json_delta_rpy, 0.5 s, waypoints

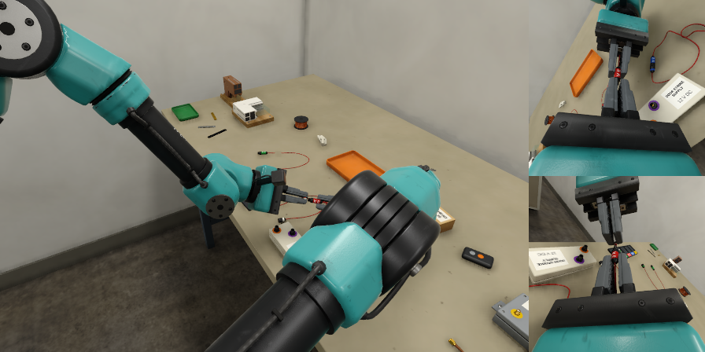R 717 -172 94, -23 97 0, 69 16 71, 9. L 683 -129 117, 60 -69 -41, -68 -16 -71, 4. Camera 165 -393 600, 67 46 -59, 54 -84 -4

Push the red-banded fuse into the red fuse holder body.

{"right": {"position": {"x": 0.0, "y": -0.1, "z": 0.0}, "grip": 0.00}, "left": {"position": {"x": 2.2, "y": -7.1, "z": -0.4}, "rotation": {"roll": 0.0, "pitch": 0.1, "yaw": 0.1}, "grip": 0.00}}
